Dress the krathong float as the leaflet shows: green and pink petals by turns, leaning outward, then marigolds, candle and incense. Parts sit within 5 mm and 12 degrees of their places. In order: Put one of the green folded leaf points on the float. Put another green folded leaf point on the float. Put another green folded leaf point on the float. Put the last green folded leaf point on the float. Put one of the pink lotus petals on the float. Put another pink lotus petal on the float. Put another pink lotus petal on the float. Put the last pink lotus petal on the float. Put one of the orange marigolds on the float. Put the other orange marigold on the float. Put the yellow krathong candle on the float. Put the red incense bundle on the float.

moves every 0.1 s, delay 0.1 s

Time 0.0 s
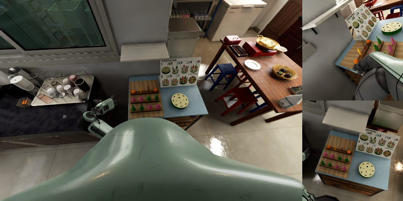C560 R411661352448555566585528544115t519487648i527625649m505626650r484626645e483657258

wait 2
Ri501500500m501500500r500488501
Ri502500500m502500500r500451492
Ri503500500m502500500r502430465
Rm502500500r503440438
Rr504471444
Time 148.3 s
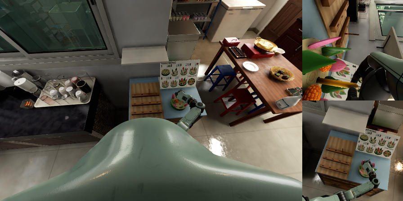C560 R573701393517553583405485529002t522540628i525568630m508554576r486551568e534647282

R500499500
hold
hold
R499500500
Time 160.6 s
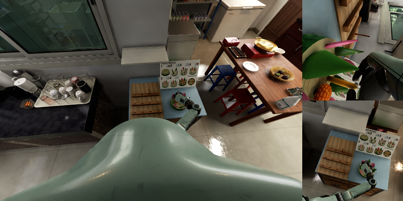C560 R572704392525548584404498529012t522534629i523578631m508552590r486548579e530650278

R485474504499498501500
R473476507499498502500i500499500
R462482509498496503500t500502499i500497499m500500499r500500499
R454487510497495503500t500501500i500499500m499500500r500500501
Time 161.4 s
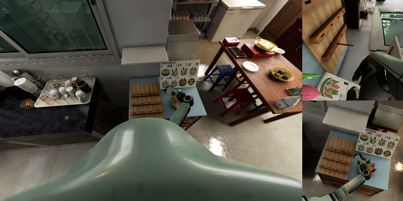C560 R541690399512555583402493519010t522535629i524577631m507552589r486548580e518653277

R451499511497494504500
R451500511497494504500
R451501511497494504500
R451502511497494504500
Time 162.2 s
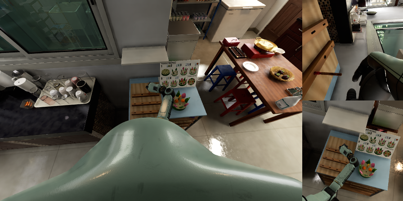C560 R499693408494563577401484505010t522535629i524577631m507552589r486548580e509652283

R486511502500499501500
R496509501
R500506500
hold
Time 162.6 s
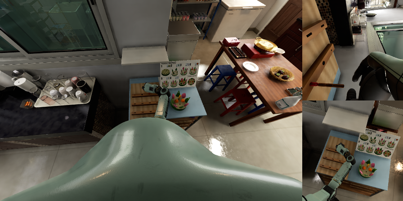C560 R493697409493563577402483504010t522535629i524577631m507552589r486548580e508652284

hold
R501505500
R502511501
R502515501
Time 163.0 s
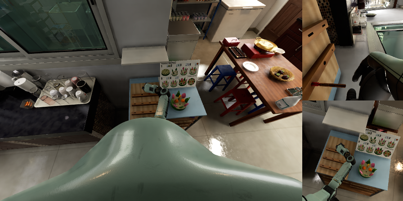C560 R493699409492563577402483504010t522535629i524577631m507552589r486548580e509652285

R501515500
R500512500
R500508500
hold
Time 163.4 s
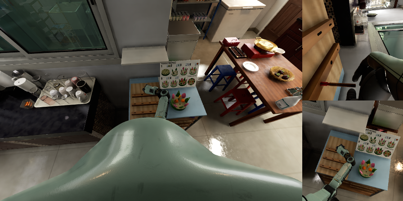C560 R494705409492563577402483504010t522535629i524577631m507552589r486548580e509651286

hold
Rt500501500i500498500
Rt500504500i500495500
hold
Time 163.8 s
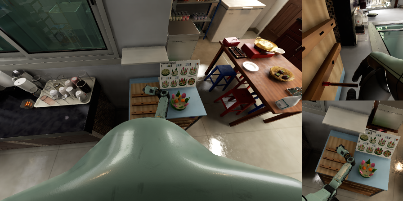C560 R494705409492563577402483504008t522536629i524575631m507552589r486548580e509651286

Rt500504500i501495500
Ri501495500
Ri501495500
Rt500502500i500495500
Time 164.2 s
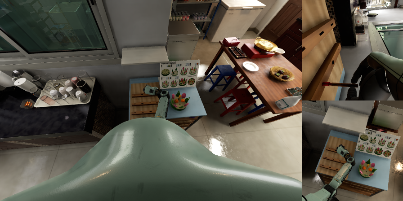C560 R494705409492563577402483504001t522540629i525569631m507552589r486548580e509651286

Rt500503500i500495500
Rt500504500i500494500
Rt500500499i500499499
Rt501502498i501497497m500500499r500500499
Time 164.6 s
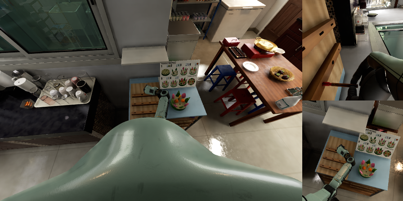C560 R494705409492563577402483504000t522542629i525566632m507552589r486548580e509651286

Rt501504497i501496496m501500496r500500496
Rt501506497i501495497
Rm500500496r500500496
Ri501495498m500500496r500500496
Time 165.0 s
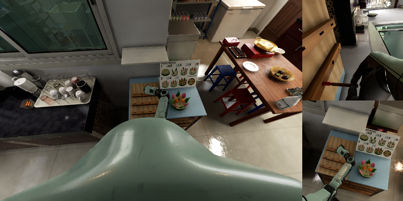C560 R494706409492563577402483504000t522542628i525565630m508552585r486548576e509651286

Rm500500496
Rm500500496r500501497
R500499500t500505499m500500496r500501497
R500494500t500504499i500497499m500500496r500501497
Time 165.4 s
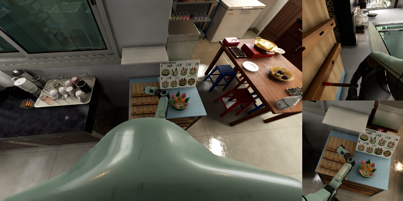C560 R494705409492563577402483504000t522542628i525565630m508553580r486549572e509651286

R500488500t500503499r500501497
R500483500i500498499m500501499r500501498
R500478499t501502499m500501501r500501500
R504468498m500500502
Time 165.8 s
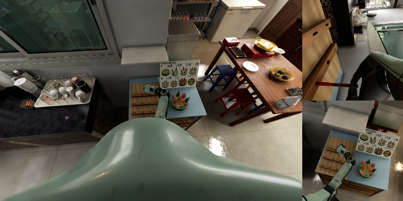C560 R494698409492563577402483504000t522542628i525565631m508553578r486550569e509652285

R510460496m500500503r500500502
R522459492i500498499r500500502
R533465487m500500502r500499502
R543475483m500500502r500499502
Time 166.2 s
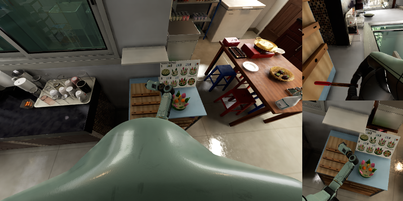C560 R503681406493563577401483504000t522542628i525565631m508553581r486550571e511653282

R549484481
R551492481t500501499
R552497480499499500500m500500501r500500501
R552500480
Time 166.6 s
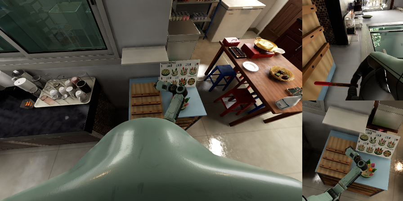C560 R525676397492563577402483504000t522542628i525565631m508553582r486549573e518652281

R552501480t500502500
R552501480
R552501479
R552504479
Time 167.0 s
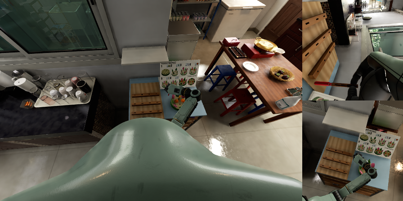C560 R547677388492563577402483503000t522542629i525565631m508553583r486549573e528649281

R551508480
R548516481
R543523483
R531528488
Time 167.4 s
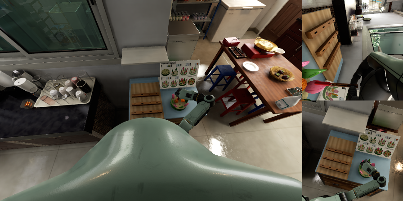C560 R568683380491563577402483503000t522542629i525565631m508553583r486549573e539645282

R517529493
R507523497
R502515499
R500507500
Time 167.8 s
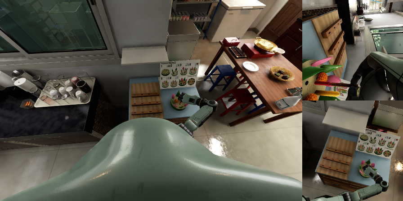C560 R573693378491563577402483503000t522542629i525565631m508553583r486549573e544642283

hold
hold
hold
R500503500t501504498i501497499
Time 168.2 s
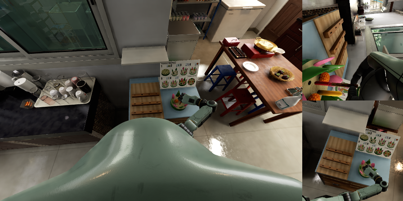C560 R573694378492564577401483504000t522542629i525565631m508553583r486549573e543642283

R500506500t501506497i501495498m500500498r500501498
R500505499m500500496r500501497
Rt501507497i501494497r500501497
R500500500m500500497r500501497
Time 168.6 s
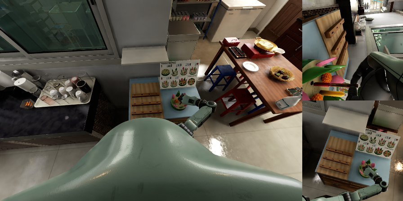C560 R573696377492564577401483503000t522543628i525565631m508553579r486550571e544642283

Rm500501497r500501497
Rt501506498
hold
R499501500501500501500
R499503500501500502500
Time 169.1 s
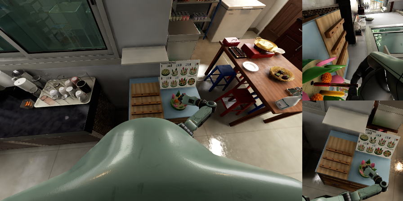C560 R573696378492564577402483503000t522543628i525565631m508554576r486551568e544642283

R499504501
R499505501
R499506500
R500505500
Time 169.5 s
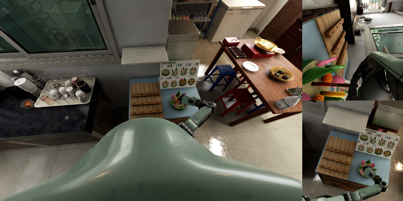C560 R573698378491563577402481503000t522543628i525565631m508554576r486551568e544641284

R500505500
R500506499
R500505500
R500505500
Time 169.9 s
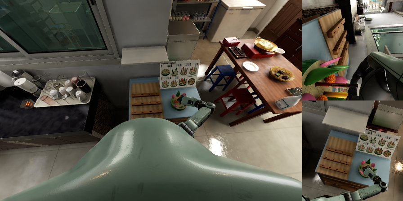C560 R573700378491563577402481503000t522543628i525565631m508554576r486551568e545641285

R500505500
R500505500
R500506500
R500506500
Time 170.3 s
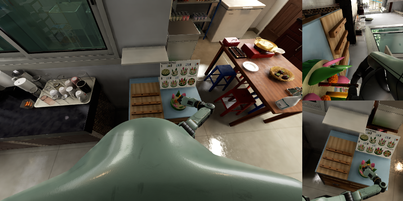C560 R573702378491563577402481503000t522543628i525565631m508554576r486551568e546640285

R500504500
hold
hold
Rt501505498i500496498
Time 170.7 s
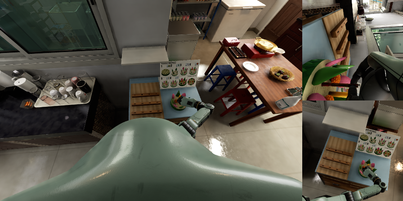C560 R573704378491563577402481503000t522543628i525565631m508554576r486551568e547639286

Rt500502499i500499499
Rt500499500i500501500
hold
Rt500499500
Rt500499500i500501500
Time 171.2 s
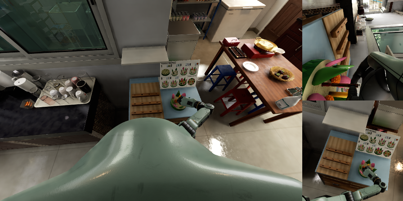C560 R573704378491563577402482503000t522541628i525567631m508554576r486551568e547639286

Rt500497500i500503500
Rt501492501i499509499m500499504r500499503
Ri499509499m500499508r500498507
Rt500496500m500498509r500497508
Rt500501499m500500507r500498507
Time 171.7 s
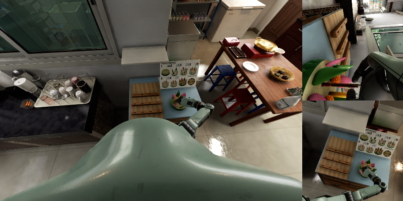C560 R573704378491563577402481503011t522534629i524576630m508552584r486549574e547639286

R500495500m500500505r500499505
R500488500t500502500
R500481499m500500502
R501476498
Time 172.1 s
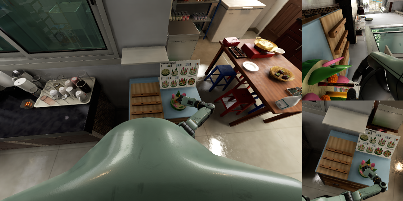C560 R573699378491563577402482503009t522536629i524576630m508552589r486548579e545641284

R507474493r500500501
R514476486t500497500i499502500
R523479478501500501500t500494500i499506500
R530482471t500491501i499509500
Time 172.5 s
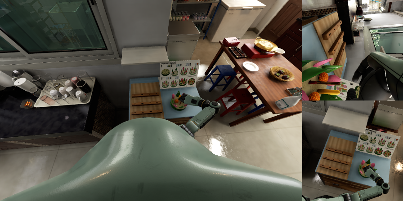C560 R579689372491563577402481504013t522534629i523579630m508552589r486548580e546642280

R532485469t500490500i499510500
R530488471
R525491475
R519493481
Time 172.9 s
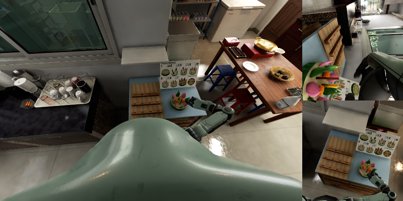C560 R592683359491562578402481503027t522524629i522588630m508552589r486548580e553639277

R513495487
R508497492
R503499497
hold
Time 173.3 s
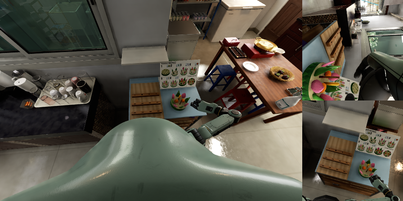C560 R596681355490562578402481503027t522524629i522589630m508552589r486548580e556638275

hold
hold
hold
hold
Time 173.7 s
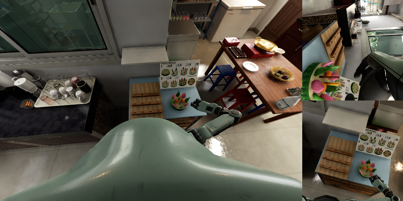C560 R596681355491562578402481503027t522524629i522589630m508552589r486548580e556638275

hold
hold
hold
hold
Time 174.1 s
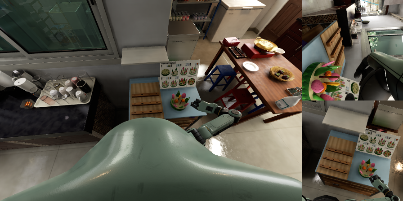C560 R596681355491562578402481503027t522524629i522589630m508552589r486548580e556638275

done
